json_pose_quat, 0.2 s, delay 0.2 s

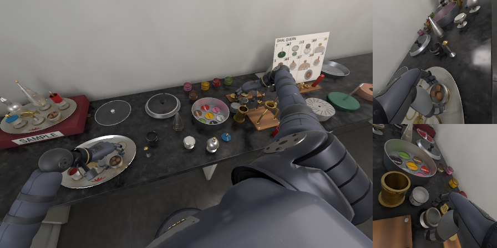R 434 -676 44, 0 0 -100, 83 56 0, 66, tips 15 6 124, 24 87 126, 6 87 125, -10 40 66, -21 39 59. L 494 79 31, 1 0 -100, -47 88 0, 51, tips 16 -13 124, 24 -79 125, 7 -78 126, -10 -43 56, -22 -41 51. Base. Head -34 52. Camera 113 -42 605, 51 -35 -79, -56 -83 0
{"right": {"position": [0.434, -0.676, 0.044], "rotation": [0.000, -0.471, -0.882, 0.000], "gripper": 0.066, "thumb": [0.015, 0.006, 0.124], "index": [0.024, 0.087, 0.126], "middle": [0.006, 0.087, 0.125], "ring": [-0.010, 0.040, 0.066], "little": [-0.021, 0.039, 0.059]}, "left": {"position": [0.494, 0.079, 0.031], "rotation": [0.005, -0.242, 0.970, -0.001], "gripper": 0.051, "thumb": [0.016, -0.013, 0.124], "index": [0.024, -0.079, 0.125], "middle": [0.007, -0.078, 0.126], "ring": [-0.010, -0.043, 0.056], "little": [-0.022, -0.041, 0.051]}, "base": [0.000, 0.000, 0.000], "head": [-0.595, 0.906]}

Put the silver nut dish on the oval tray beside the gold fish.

{"right": {"gripper": 0.060, "thumb": [0.015, 0.010, 0.124], "index": [0.024, 0.084, 0.126], "middle": [0.006, 0.083, 0.125], "little": [-0.022, 0.039, 0.059]}, "left": {"gripper": 0.036, "thumb": [0.015, -0.023, 0.124], "index": [0.024, -0.074, 0.125], "middle": [0.007, -0.074, 0.125], "little": [-0.021, -0.041, 0.051]}}
